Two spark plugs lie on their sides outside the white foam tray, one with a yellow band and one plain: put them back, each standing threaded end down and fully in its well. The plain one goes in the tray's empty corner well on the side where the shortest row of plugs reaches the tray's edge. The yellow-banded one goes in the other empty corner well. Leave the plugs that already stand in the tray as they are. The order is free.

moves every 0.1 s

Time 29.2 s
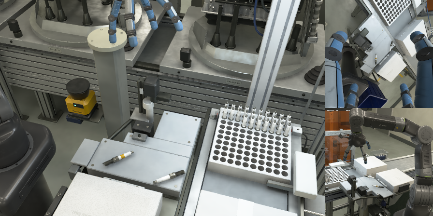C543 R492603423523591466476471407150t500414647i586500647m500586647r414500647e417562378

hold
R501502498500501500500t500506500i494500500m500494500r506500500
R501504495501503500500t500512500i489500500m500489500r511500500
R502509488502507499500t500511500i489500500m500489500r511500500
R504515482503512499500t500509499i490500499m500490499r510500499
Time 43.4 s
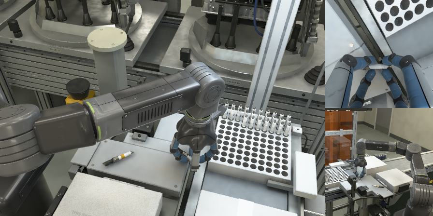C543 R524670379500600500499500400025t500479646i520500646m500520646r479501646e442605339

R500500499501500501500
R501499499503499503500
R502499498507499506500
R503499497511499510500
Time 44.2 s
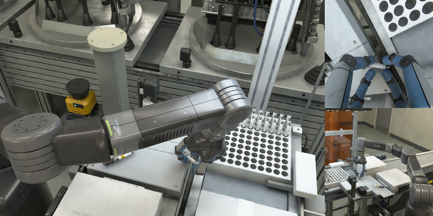C543 R525669378482597518499518402027t500479646i521500646m500521647r478500647e449613341

R504502496516500516500e524515521
R504502497516500516500e526516525
R504503497516499515500e527519528
R503504497515499515500e527521531
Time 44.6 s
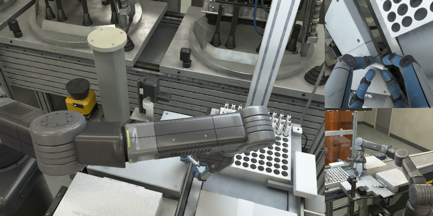C543 R526670378463586536494536407027t500479646i521500646m500521647r478500647e457618349

R502505498513499513500e525519531
R501504499510499510500e520511528
Re513505521
R501500500503500503500
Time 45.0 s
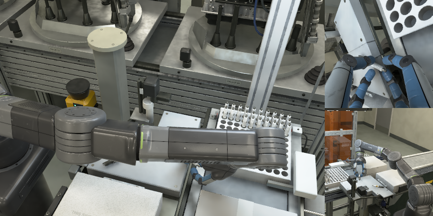C543 R526671377454577544490545411027t500479646i521500646m500522647r478500647e463622358

hold
hold
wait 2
Rt500502501i498500501m500497500r503500500
Rt500507501i492500501m500495500r505500500
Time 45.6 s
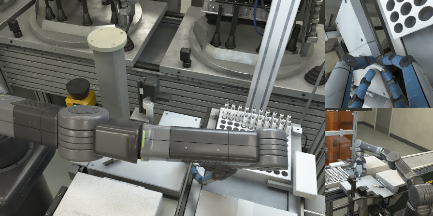C543 R526671377453576545489546412027t500479646i521500646m500521647r478500647e464623359

Rt500505500i495500500m500495500r506500500
Rt500506500i493500500m500494500r506500500
Rt500504500m500494500r506500500
Rt500503499i494500498m500495498r505500498
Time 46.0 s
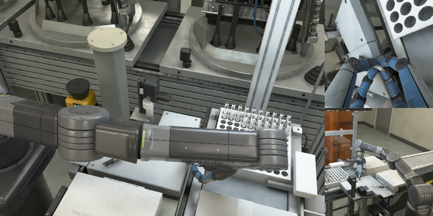C543 R526671377453576545489545412013t500486647i514500648m500515647r485500647e464623359

Rt500507496i488500494m500489494r511500494
Rt500509495i486500492m500488493r512500493
Rt500508496i489501494m501490495
Rt500509496i487501493m501488494r513499493
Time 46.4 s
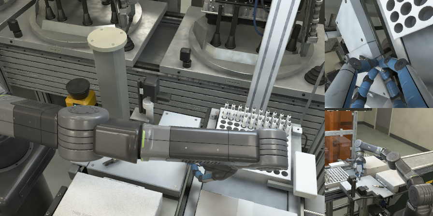C543 R526671377453576545489546412009t500488646i512499646m499513646r487501646e464623359

Rt500509495i486501492m501487493r514499492
hold
Ri487501493r514498492
hold
hold
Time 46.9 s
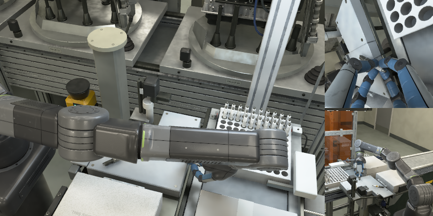C543 R526671377453576545489546412008t500488646i511499646m499513646r487501646e464623359

R500493500498500498500i486501492r515498491
R501485500496500495500t500509495m501486492
R510473500491500490500i486502492
R520466499485499486500r515497492
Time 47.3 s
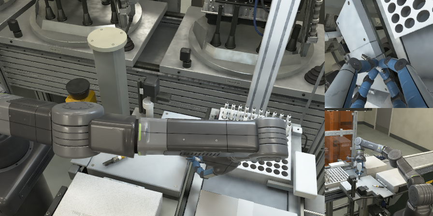C543 R527666377458581540492541409008t500488646i511500645m499512645r487501645e463619358

R532467498480499481500t500510494i486502492e499467521
R539472498478499478500m502486492r516497491
R542478498476499477500t500511494
R543481499476499476500i485502492
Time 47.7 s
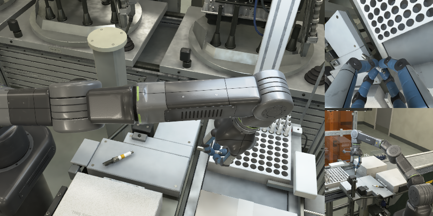C543 R538659376476594522500523403008t500488646i511500645m499512645r487501646e462609365

R542483501475499475500
R541485502475499475500
R540487503475499475500
R540489504475499475500m503486492r516496491
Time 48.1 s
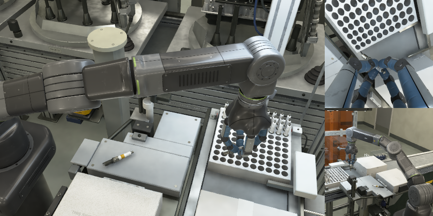C543 R554653376505600492503492400008t500488646i511500645m499512645r487501646e460601369

R541491504475499476500
R542494504476499476500e500493512
R544496504477499477500e506502513
R546499502479499478500e511512513
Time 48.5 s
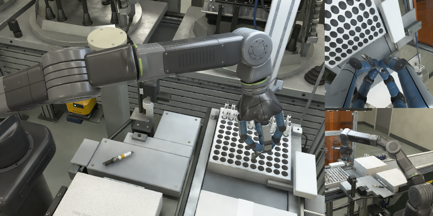C543 R568651376530590467498466406008t500488646i511500645m499512645r487501646e460598373

R547503502481499481500e516521517
R546508500484499484500e519529519
R539517499488499487500
R529524499491499491500t499511494i486502493m504487493r516495491
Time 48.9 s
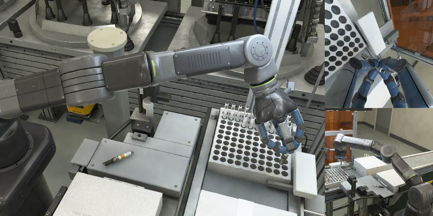C543 R582653376545577454492452412008t500488646i511500645m499512645r487501646e465606379

R518525499494500494500
R510521499
R504514500
hold
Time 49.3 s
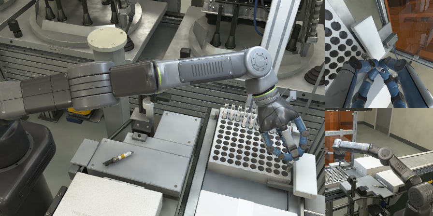C543 R585659376548573451490449414008t500488646i511500646m499512645r487501646e468611381

hold
hold
Rt499511494i487503493r515494492
hold
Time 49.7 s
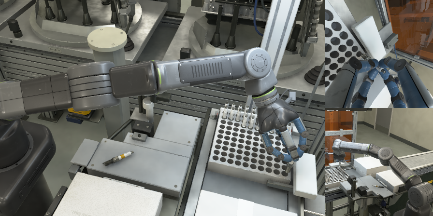C543 R585660376548573451490449414008t500488646i511500646m499512645r487500646e468611381

hold
R500501500501499501500t499511494m504488494
R500503500502499502500
R500504500502499503500
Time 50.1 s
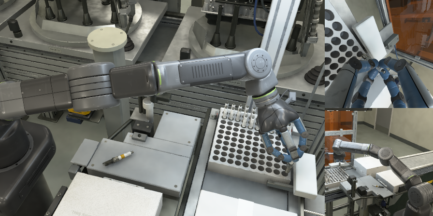C543 R585660376547574452491450414008t500488646i511500646m499512645r487500646e468611381

R500505501502499503500
R500506501
R500506500
R500507500500500501500t499510494i488502493m504488494r514494492
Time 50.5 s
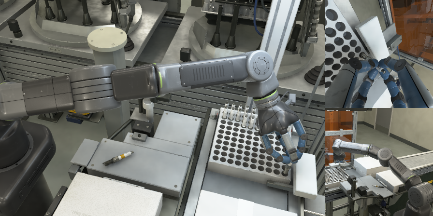C543 R585662376546576454493451413008t500488646i511500646m499512645r487500646e468613381

R500507500
R500508500
R500508500
R500508500t499511494i487502493m504488493r515495491
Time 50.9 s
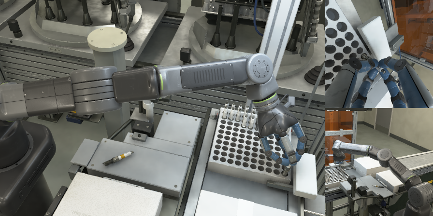C543 R585665376545576454493451413008t500488646i511500646m499512645r487500646e469614381

R500508500t499512494
R500508500
R500508500t499512494r516494491
R500507500t499511494r515494491
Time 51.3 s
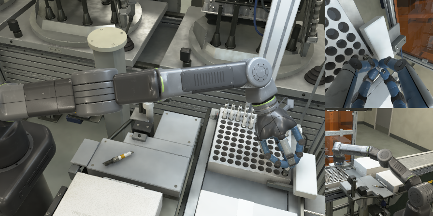C543 R585667376545576454493451413008t500488646i511500646m499512645r487500646e469615381

R500507500
R500507500t499511494i488502494m505489495r514494492
R500507500t499511494i489502494m505490495
R500507500t499510494
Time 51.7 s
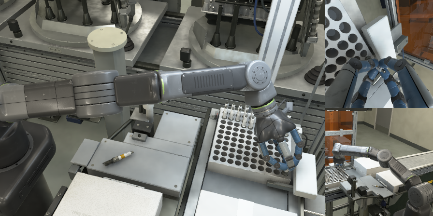C543 R585670376545576454493451413008t500488646i511500646m500512646r487500646e469615381

R500508500t499510494r513494492
R500508500t499510494
R499508500
Rt499511494m504489494r514494492
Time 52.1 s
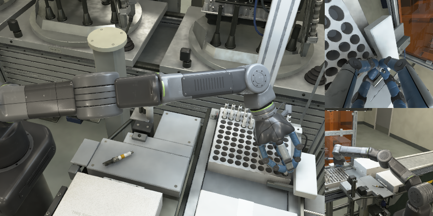C543 R585672376545576454493451413008t500488646i511500646m500512646r487500646e469616380

Rt499511493i487502493m504488493
Rt499512493r515494491
Rt499512493
Rt499512493i486502492m504487493r516494490
Rt499513492m503486492r517494490
Rt499510495i489502494m503489495r513497493
Rt500503498i496501498m501496498r504498498
R501501500t500499500i501500500m500501500r499500500
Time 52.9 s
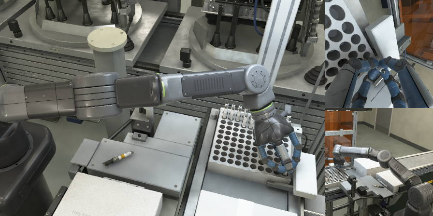C543 R585672376545576454493451413009t500488646i511500646m500513646r487500645e469616380

Rt500499500i501500500m500501500
Rt500498500i502500500m500502500r498499500
Rt500497500i502500500m500502500r498499500
Rt500494500i507500500m501506500r494499500
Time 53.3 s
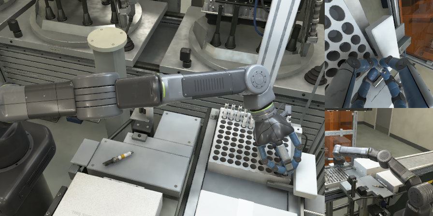C543 R585673376545576454493451413014t500485646i514500646m499515646r485500646e469617380

R500500500t500493500i508500500r493499500
Rt500495501m500505501r495500501
Ri504500501r497500501
hold
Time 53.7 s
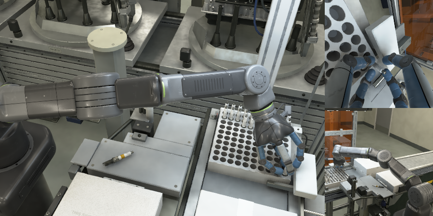C543 R585673376545576454493451413027t500478647i522500647m500521647r479500646e469617380

Rm500501500
hold
Rm500501500
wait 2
R498492502
R495481505
R491462509500497502500
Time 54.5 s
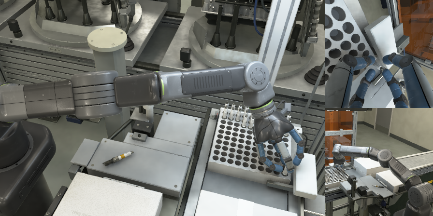C543 R585671377545576454493451413027t500478647i522500647m500522647r479500646e469615380

R486447512501493504500e487468495
R472442512502487508500e477455482
R457448510502482511500
R440465507502478514500
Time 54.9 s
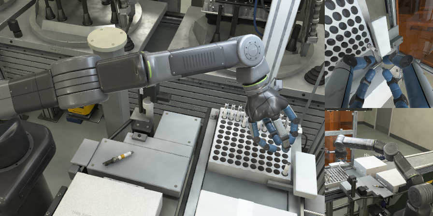C543 R575653381545580461510452413027t500478647i522500647m500522647r479500646e463603375

R429481504503476515500
R422493502503474517500
R418499501503472518500e443466454
R416501501503470519500e443472458
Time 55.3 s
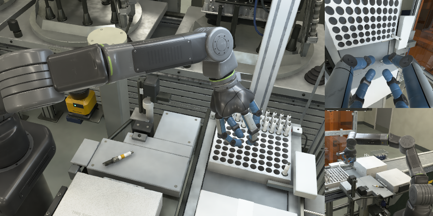C543 R551650382539589475542459419027t500478647i522500647m500522647r479500646e447589359

R416502501504470519500e444479462
R416502501504470520500
R416502502504470520500
R417502502504470519500
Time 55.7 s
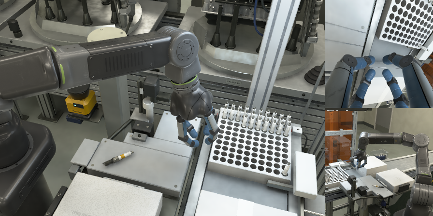C543 R524651382526596489573473437027t500478647i522500647m500522647r479500646e429583347

R417502501504470519500
R417502501504472518500
R417502501503473517500
R422502501503477515500
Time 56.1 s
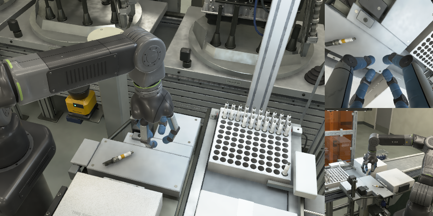C543 R501651382512599497590488459027t500478647i522500647m500522647r479500646e415585337

R430502501502480513500
R445501501502486509500
R461501501501492506500
R477501500
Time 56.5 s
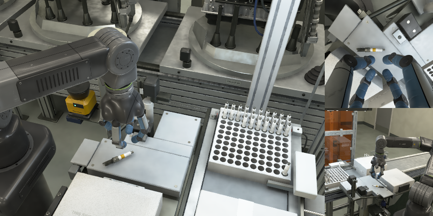C543 R480652382501600500597499476027t500478647i522500647m500522647r479500646e405587331

hold
hold
R499500500
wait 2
R500506500
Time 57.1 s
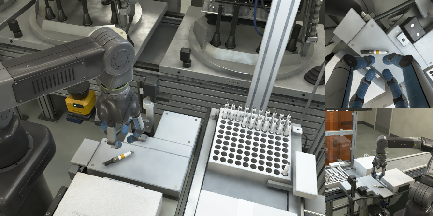C543 R479652382500600500597500477027t500478647i522500647m500522647r479500646e403588331

R501514501
R501527501500501500500
R501537501
R500539501
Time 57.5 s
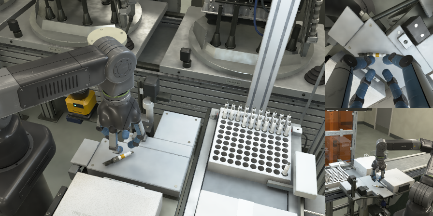C543 R479659382500600500597500476027t500478647i522500647m500522647r479500646e404589330

R500536501500501500500
R500527501
R500519500
hold
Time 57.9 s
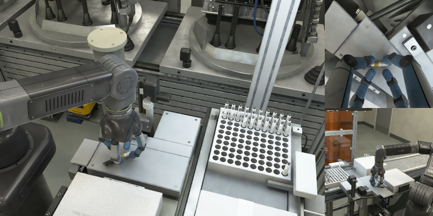C543 R479669383500600500597500476027t500478647i522500647m500522647r479500646e406590329

R500505500
R500502500
hold
hold
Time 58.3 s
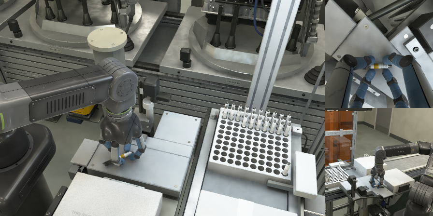C543 R479670383500600500597500475027t500478647i522500647m500522647r479500646e407591329

hold
Rt500505500i495500500m500495500r504500500
hold
Rt500505500i494500500m500495500r505500500
Rt500505500i494500500m500494500r505500500
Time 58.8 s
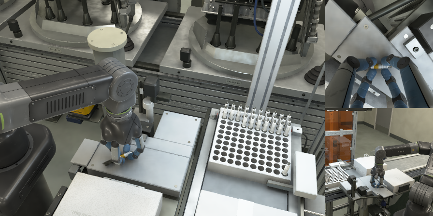C543 R479670383500600500597500475018t500483647i517500647m500517647r483500647e407591329

Rt500505500i495500500m500494500r505500500
Rt500502499i498500499m500498499r502500499
Rt500506496i492501495m501492495r508499495
hold
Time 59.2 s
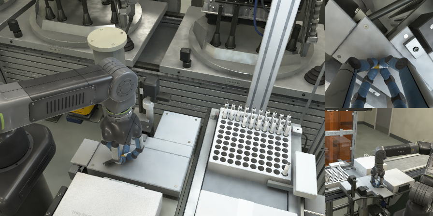C543 R479670383500600500597500475012t500486646i513499646m499514646r486501646e407591329

Rt500507497i491501496m501491496r508499496
Ri493501497r507498498
hold
Rt500505498i494502498
Rm502493497
hold
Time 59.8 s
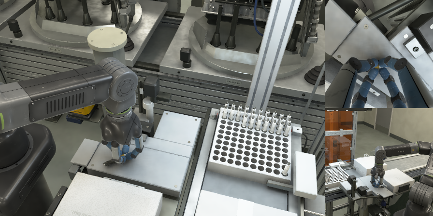C543 R479670383500600500597500475010t500487646i512499646m499513646r487501646e407591329

hold
R501496500i494503497r507496497
R504492499500502500500
R515490498500510500500
R528490497500520500500
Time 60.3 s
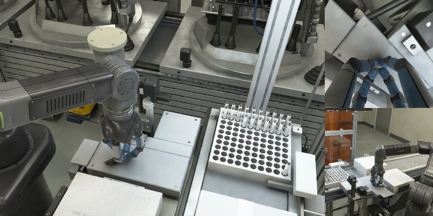C543 R480668382500600500596500473009t500487646i512499646m499512646r487501646e407590330

R539493497500531500500m503494497
R546496496500538500500i494504497r507496496
R549498496500543500500
R550499495500545500500
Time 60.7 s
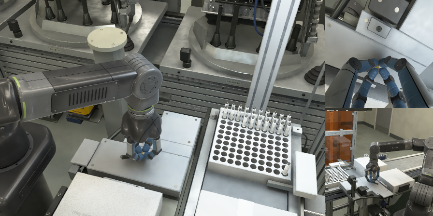C543 R493666382499600500580501439009t500487646i512499646m499513646r487501646e417587335

R550500496500547499500
R550500495500547499500e535497524
R551500495499546499500r507495497
R550500495499544500500
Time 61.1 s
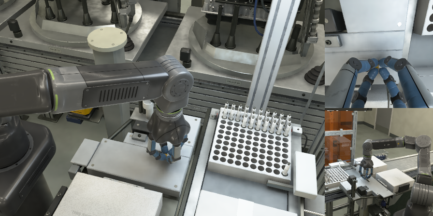C543 R509666380499600501539501408009t500487646i512499646m499513646r487501646e428586343

R545503496499538500500
R538507497500531499500
R526509498500520499500
R515510499500511499500
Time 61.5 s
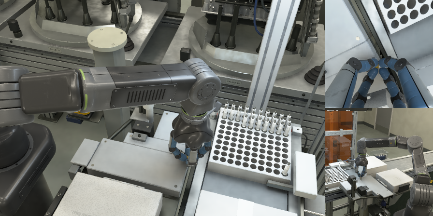C543 R522668379499600500503500400009t500487646i512499646m499513646r487500646e438589348

Ri495504497m504494497
R502504500
Ri495504498
hold
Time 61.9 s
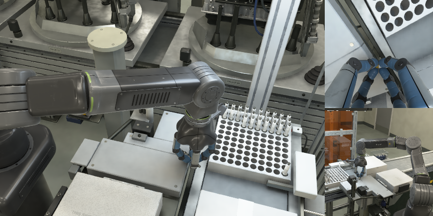C543 R524670379500600500499500400009t500487646i512499646m499513646r487500646e440590348

Rt499506497
hold
Rt500504498i496503498m503496498r505497497
Rt500501499i499501499m501499499r502499499
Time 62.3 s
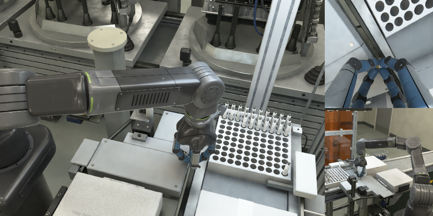C543 R524670379500600500499500400009t500487646i512499646m499513646r487500646e439590348

Rt500499500i501500500m500501500r499500500
Rt500498500i501500500m500501500r499500500
Rt500498500i502500500m500502500r498499500
Rt500497500i503500500m500503500r497499500
